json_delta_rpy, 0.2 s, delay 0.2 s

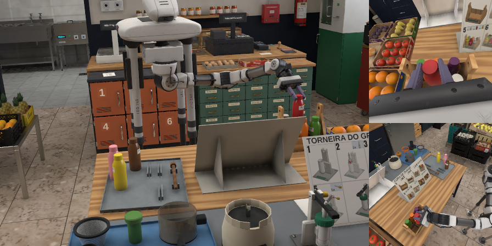R 641 565 237, 84 11 -53, 13 -99 0, 33. Base. Camera 2371 -331 776, -93 18 -33, 21 98 -4

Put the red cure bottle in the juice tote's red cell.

{"arm": {"position": {"x": 0.0, "y": -0.3, "z": -0.9}, "grip": 0.21}}
